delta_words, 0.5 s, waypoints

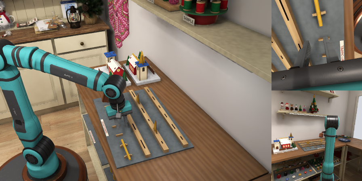R -81 793 926, 9 100 4, -94 10 -32, 30. Base. Camera 893, -1 54 84, 100 2 0

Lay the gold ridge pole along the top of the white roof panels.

R right 18 down 43 near 81 tipnear 2 cw 1 tipleft 5 B500500500
